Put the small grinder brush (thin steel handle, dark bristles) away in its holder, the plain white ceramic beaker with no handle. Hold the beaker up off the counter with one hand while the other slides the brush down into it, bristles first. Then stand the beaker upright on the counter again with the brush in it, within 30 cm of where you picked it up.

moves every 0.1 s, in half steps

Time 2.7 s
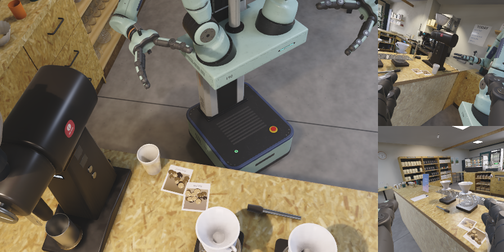C554 R456713468558507419420518443152t500408677i515590678m485590678e468637533 L601713496411507456457461581152t500592677i515409678m485409678e635652590

hold
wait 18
R502502496t500504500i500497500m500497500 L500500498t500496500i500504500m500504500
R505504492502496502500t500507500i500493500m500493500 L498500496t500493500i500508500m500508500
R509508485502494504500t500510500i500490500m500490500 L493502492t500490500i500510500m500510500
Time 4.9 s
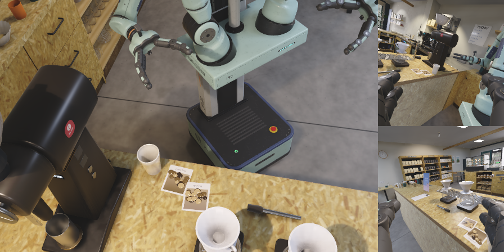C554 R457714467560508420420517442148t500414677i515584679m485584679e468638533 L601713496411507456457461581148t500586677i515416678m485416678e636652590

R513512477504492506500t500510500i500490500m500490500 L491504491500498502500t500490500i500510500m500510500
R518520469507488510500t500509499i500490499m500490499 L489504487t500491500i500510500m500510500
R524524462507484512500t500507499i500490499m500490499 L489504483502496502500t500493500i500510500m500510500
R529528452509482511500t500506500i500490500m500490500 L484506477502496502500t500494500i500510500m500510500
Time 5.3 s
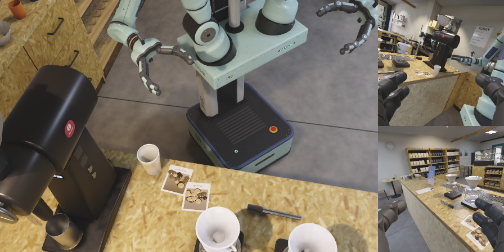C554 R462719460567516427426515435123t500425676i515571678m485571678e467638531 L598713493411506454456460580124t500575677i515429678m485429678e636652588

R533532446511480513500t500506500i500490500m500490500 L480508475502496502500t500494500i500511500m500511500
R536536440511478517500t500507500i500489500m500489500 L478510471500496504500t500493500i500511500m500511500
R540538435513476519500t500508500i500488500m500488500 L478510467500494504500t500493500i500511500m500511500
R540538431513474519500t500508500i500488500m500488500 L473510462502494504500t500492500i500511500m500511500
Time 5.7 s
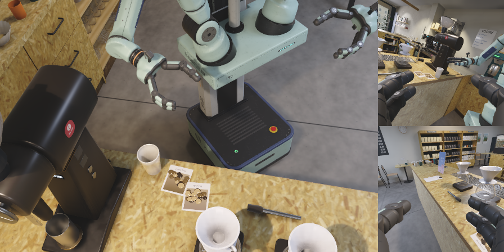C554 R470727447576530442437513424101t500434677i515558678m485558678e462639528 L594715486413504451454458579102t500567677i515442678m485442678e636653584

R540540431513474519500t500508500i500489500m500489500 L471510460502494504500t500492500i500511500m500511500
R542540431513474519500t500508500i500489497m500489497 L469512456502494504500t500491499i500511497m500511497
R542540431513476519500t500509500i500489492m500489492 L467512456502492504500t500491499i500512492m500512492
R542540431511476519500t500509500i500489487m500489487 L465512454502492506500t500491500i500511488m500511488
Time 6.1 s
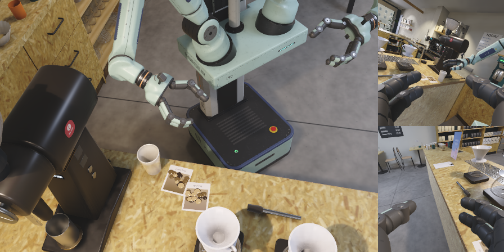C554 R478735435581543459449513415080t500443677i515545675m485545675e453644520 L588718478414502448453456576080t500557676i515455675m485455675e637655578

R542540431511474519500t500509500i500490485m500490485 L463514456502494506500t500491500i500510485m500510485
R544540431511476521500t500510495i500496492m500496492 L463514456502494506500t500490496i500504493m500504493
R546540431511478521500t500511490i500496495m500496495 L463514458502494506500t500490490i500504494m500504494
R546538435510482523500t500511485e470542440 L461514462503494508500t500490486
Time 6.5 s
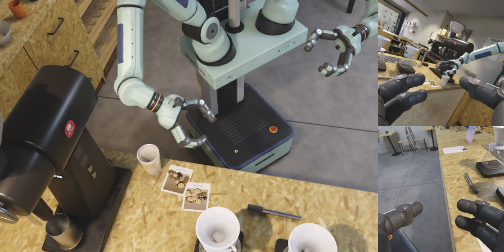C554 R487744421579557478464515408057t500456672i515535661m485535661e444652507 L580721468416500445452452574057t500545672i515465662m485465662e637658569

R548536435506484524500t500509488i500500499m500500499e482540439 L459512461503496508500t500491487
R548534435504488526500t500506499i500497499m500497499e498536438 L459514463503496508500t500493498i500503499m500503499
R554534436504490526500t500496504i500499500m500499500 L457514463503496508500t500502502i500499500m500499500
R554534438500494528500t500499498 L458514465503496510500t500501498i500499500m500499500
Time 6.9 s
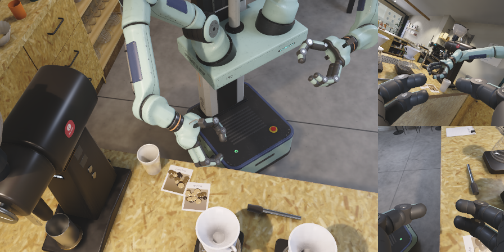C554 R499753405568572490473513405048t500462665i515533660m485533660e442661493 L570724459418495443453447571048t500537664i515467660m485467660e636662560

R554534438498496530500t500502496i500499500m500499500 L456514465503498510500t500499497i500501500m500501500
R556534440496498530500t500506496i500496499m500496499 L456514467503498510500t500495498i500504499m500504499
R558534440496498532500t500502497i500501500m500501500 L454514469505498512500t500499498i500500501m500500501
R558532440496498532500 L454514471505498512500t500500498i500498500m500498500
